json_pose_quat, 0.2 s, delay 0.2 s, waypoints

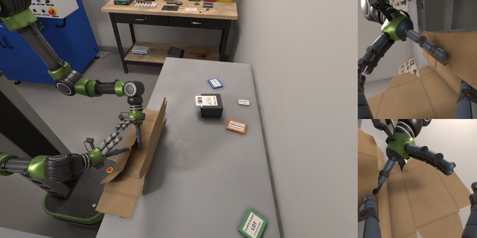R 516 -41 133, 75 66 4, 18 -26 95, 126, tips 0 -93 136, 12 101 129, -12 101 129. L 525 -8 104, 8 -97 -22, 18 23 -96, 126, tips 0 95 134, 12 -101 129, -12 -101 129. Base. Camera 803 -412 753, -11 65 -75, 99 17 0
{"right": {"position": [0.516, -0.041, 0.133], "rotation": [0.187, 0.380, 0.580, 0.695], "gripper": 0.126, "thumb": [0.000, -0.093, 0.136], "index": [0.012, 0.101, 0.129], "middle": [-0.012, 0.101, 0.129]}, "left": {"position": [0.525, -0.008, 0.104], "rotation": [0.088, 0.044, 0.780, -0.618], "gripper": 0.126, "thumb": [0.000, 0.095, 0.134], "index": [0.012, -0.101, 0.129], "middle": [-0.012, -0.101, 0.129]}, "base": [0.000, 0.000, 0.000]}

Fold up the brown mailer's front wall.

{"right": {"position": [0.521, -0.038, 0.125], "rotation": [0.206, 0.362, 0.575, 0.704], "thumb": [0.000, -0.109, 0.117], "index": [0.012, 0.102, 0.128], "middle": [-0.012, 0.102, 0.128]}, "left": {"position": [0.522, -0.007, 0.093], "rotation": [0.074, 0.030, 0.776, -0.626], "thumb": [0.000, 0.108, 0.119], "index": [0.012, -0.103, 0.128], "middle": [-0.012, -0.103, 0.128]}, "base": [0.000, 0.001, 0.000]}
